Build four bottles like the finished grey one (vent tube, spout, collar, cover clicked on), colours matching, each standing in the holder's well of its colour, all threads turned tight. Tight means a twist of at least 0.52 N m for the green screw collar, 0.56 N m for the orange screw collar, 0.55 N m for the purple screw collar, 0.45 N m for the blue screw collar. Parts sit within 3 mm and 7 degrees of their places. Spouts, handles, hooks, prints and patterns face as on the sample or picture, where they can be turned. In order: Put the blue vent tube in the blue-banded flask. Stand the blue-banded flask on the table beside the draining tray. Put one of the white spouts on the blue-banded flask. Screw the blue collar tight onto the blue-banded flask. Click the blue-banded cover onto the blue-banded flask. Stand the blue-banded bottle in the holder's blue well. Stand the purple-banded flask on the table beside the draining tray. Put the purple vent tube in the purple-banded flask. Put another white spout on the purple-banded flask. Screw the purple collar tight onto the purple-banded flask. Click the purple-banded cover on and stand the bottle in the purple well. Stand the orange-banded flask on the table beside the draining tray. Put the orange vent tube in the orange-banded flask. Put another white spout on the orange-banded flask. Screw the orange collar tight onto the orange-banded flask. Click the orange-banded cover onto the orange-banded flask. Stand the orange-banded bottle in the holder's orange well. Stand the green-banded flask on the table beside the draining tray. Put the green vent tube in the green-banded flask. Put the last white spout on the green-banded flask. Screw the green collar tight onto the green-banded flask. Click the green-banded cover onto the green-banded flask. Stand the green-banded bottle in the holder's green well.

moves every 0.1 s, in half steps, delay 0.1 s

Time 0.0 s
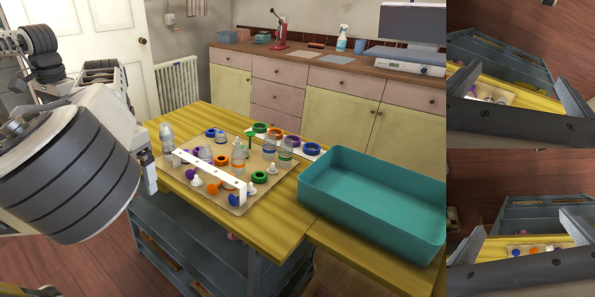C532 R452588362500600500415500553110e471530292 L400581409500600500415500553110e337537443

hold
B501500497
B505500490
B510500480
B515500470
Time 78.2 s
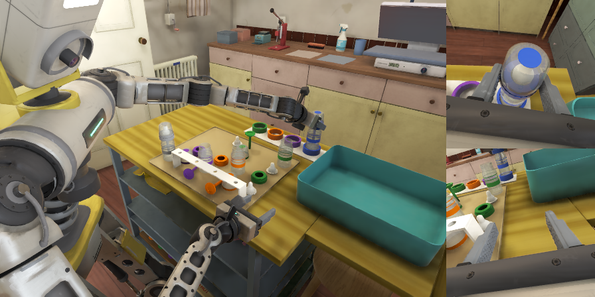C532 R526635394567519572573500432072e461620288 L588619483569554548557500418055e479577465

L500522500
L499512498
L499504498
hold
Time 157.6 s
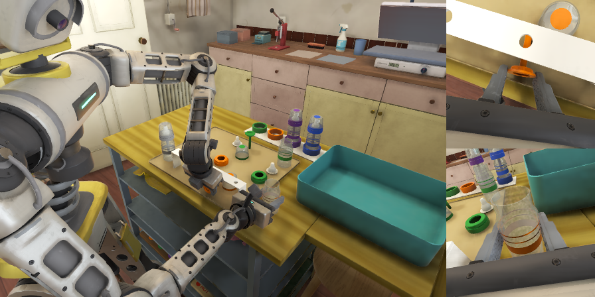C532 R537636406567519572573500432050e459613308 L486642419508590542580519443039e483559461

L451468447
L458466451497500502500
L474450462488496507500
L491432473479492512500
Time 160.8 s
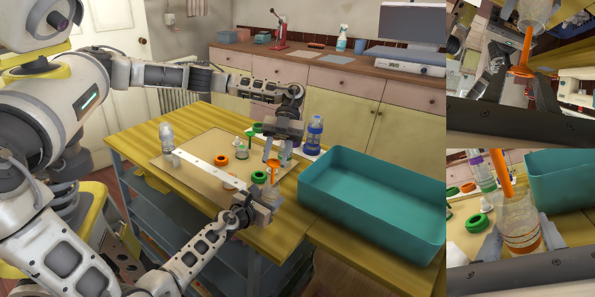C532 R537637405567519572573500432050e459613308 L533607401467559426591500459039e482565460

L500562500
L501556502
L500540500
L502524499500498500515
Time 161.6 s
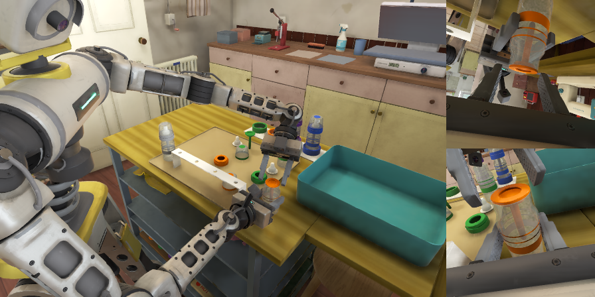C532 R536637405567519572573500432050e459613308 L533621401466559426591501459054e482571454

hold
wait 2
L500486507502498499500
L498474517503498498497
L492478546510494497500
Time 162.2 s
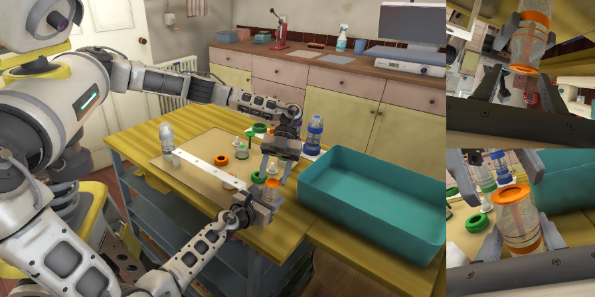C532 R537636405567519572573500432050e459613308 L533620401467559426592501460054e482571455

L486492575515490494500
L482502598521486492500
L479508604523486491496
L480512606527484491500
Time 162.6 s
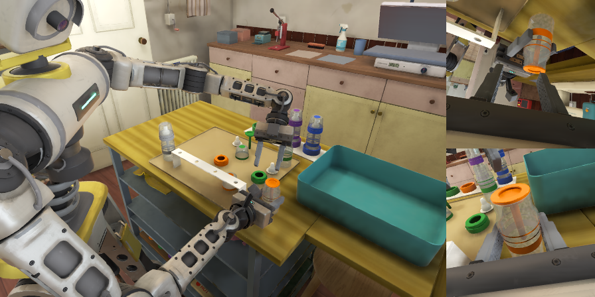C532 R537636405567519572573500432050e459613308 L531618413473566430594501465051e475567470

L480514606530484492497
L480512606530482492500
L481510603529482495500
L480510602529482495500
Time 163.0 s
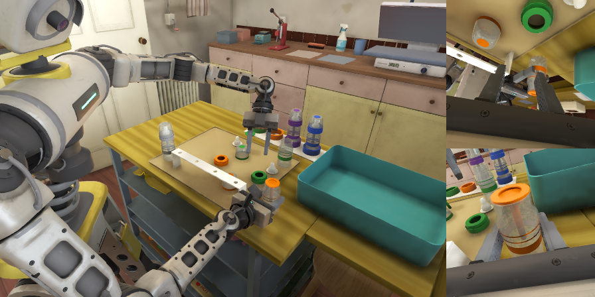C532 R537637405567519572573500432050e459613308 L526620439487582445598501479044e463562483

L482512601532482495495
L481510603533482497500e459474528
L479508604531482498497e461474525
L479510607530482499500
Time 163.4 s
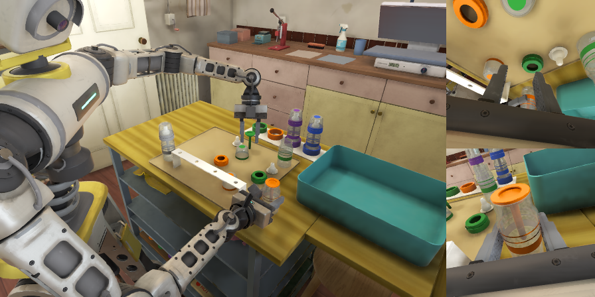C532 R537636405567519572573500432050e459613308 L522622458496592461600500491039e453557491

L478510610531482501500
L478510610531484501500
L478516605528486500496
L481530587522488501500
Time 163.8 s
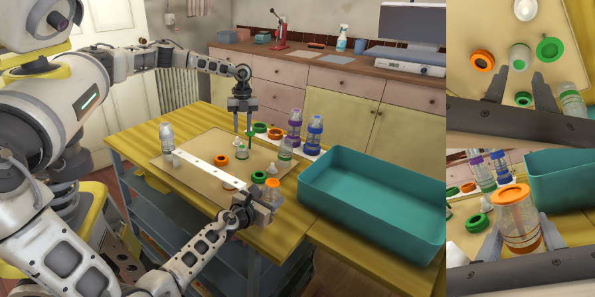C532 R537637405567519572573500432050e459613308 L517624484500599485600501506036e446554495

L486542564517490502500
L492540535513492502500
L496532514507496500500
L500518504
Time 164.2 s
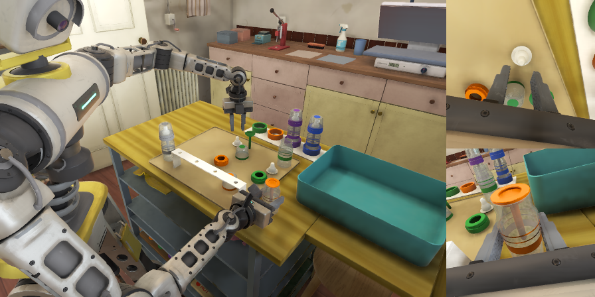C532 R537637405567519572573500432050e459613308 L513631498500600498599500513032e444555495

hold
hold
hold
L502510499
L502522499
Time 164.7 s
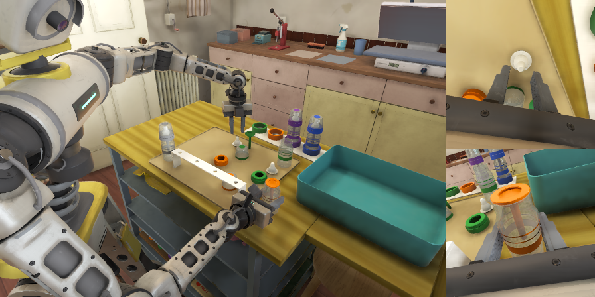C532 R537636405567519572573500432050e459613308 L513634499500600500599500514032e445556495

L502532499
L500532500
L499526498
L500518500
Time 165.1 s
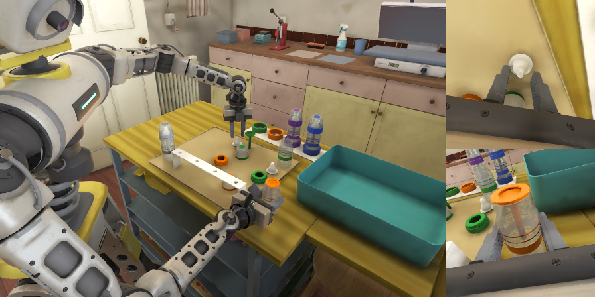C532 R537637405567519572573500432050e459613308 L513639499500600500599500514032e446558494

hold
hold
hold
L502500499502500499478
